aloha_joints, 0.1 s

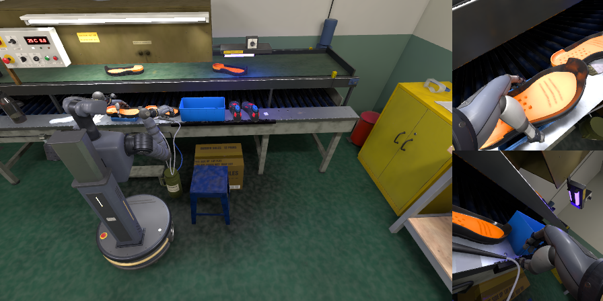R joints 32 9 -12 135 -40 -113 22, 494 -319 852, 35 -36 -87, 60 -62 50, 20, tips 15 29 125, 21 64 125, 4 64 125, -13 64 122, -28 67 110. L joints 63 16 -35 86 49 -87 32, 636 42 816, -10 -31 -95, -96 28 1, 96, tips 15 19 119, 21 -112 120, 4 -113 122, -13 -114 117, -28 -111 98. Torso joints 449. Base. Camera -899 -588 1754, 73 -8 -68, -11 -99 0
[1.091, 0.277, -0.617, 1.495, 0.863, -1.525, 0.567, 1.00, 0.015, 0.019, 0.119, 0.021, -0.112, 0.120, 0.004, -0.113, 0.122, -0.013, -0.114, 0.117, -0.028, -0.111, 0.098, 0.559, 0.163, -0.203, 2.351, -0.706, -1.964, 0.384, 0.20, 0.015, 0.029, 0.125, 0.021, 0.064, 0.125, 0.004, 0.064, 0.125, -0.013, 0.064, 0.122, -0.028, 0.067, 0.110, 0.449, 0.000, 0.000, 0.000]

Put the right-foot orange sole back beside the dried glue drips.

[1.091, 0.277, -0.617, 1.494, 0.863, -1.525, 0.567, 1.00, 0.015, 0.016, 0.121, 0.021, -0.110, 0.122, 0.004, -0.110, 0.124, -0.013, -0.113, 0.118, -0.028, -0.108, 0.100, 0.559, 0.163, -0.203, 2.351, -0.705, -1.964, 0.384, 0.20, 0.015, 0.030, 0.125, 0.021, 0.064, 0.125, 0.004, 0.064, 0.125, -0.012, 0.064, 0.121, -0.028, 0.067, 0.110, 0.449, 0.000, 0.000, 0.000]
